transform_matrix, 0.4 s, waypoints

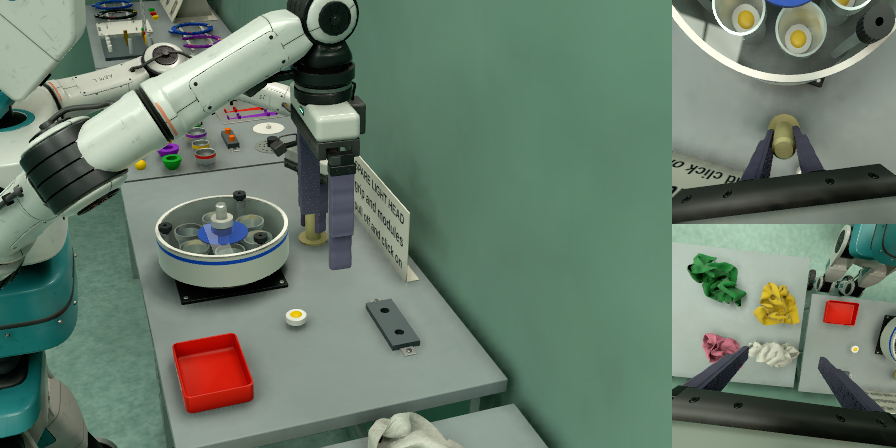R 463 -423 404, 0 0 -100, 0 100 0, 128. L 616 258 42, -1 0 -100, -49 87 1, 33. Camera 246 -1251 866, 24 85 -47, 96 -27 0
right matrix: -1.000 0.001 0.001 0.463 0.001 1.000 0.001 -0.423 -0.001 0.001 -1.000 0.404; gripper: 0.128
left matrix: -0.874 -0.485 -0.009 0.616 -0.485 0.874 0.002 0.258 0.007 0.006 -1.000 0.042; gripper: 0.033

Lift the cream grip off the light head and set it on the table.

right matrix: -1.000 0.001 0.001 0.462 0.001 1.000 0.001 -0.423 -0.001 0.001 -1.000 0.404
left matrix: -0.875 -0.485 -0.001 0.616 -0.485 0.875 0.006 0.258 -0.002 0.006 -1.000 0.038; gripper: 0.056
